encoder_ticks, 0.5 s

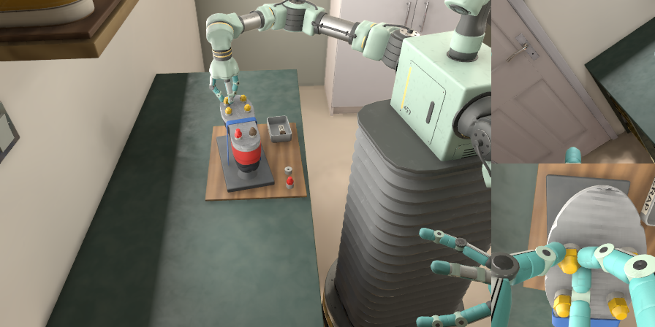R joints 100 51 -94 78 -123 116 15, 551 -383 215, 0 0 -100, -89 45 0, 13, tips 0 -16 147, 10 8 144, -7 14 146. L joints -5 45 69 120 -103 95 -141, 358 475 371, 89 -45 -7, -45 -89 -2, 142, tips 0 82 147, 71 -41 147, -71 -41 147. Torso joints 405. Base. Camera 679 779 927, -11 -75 -65, -98 20 -6
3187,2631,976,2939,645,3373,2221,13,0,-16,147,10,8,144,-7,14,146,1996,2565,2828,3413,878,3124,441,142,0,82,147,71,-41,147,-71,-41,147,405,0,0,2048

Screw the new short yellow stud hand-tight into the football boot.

3123,2625,1085,2931,547,3450,3009,0,1,-3,140,0,0,139,-4,-7,139,1998,2566,2823,3412,876,3121,442,142,0,82,147,71,-41,147,-71,-41,147,405,0,0,2048
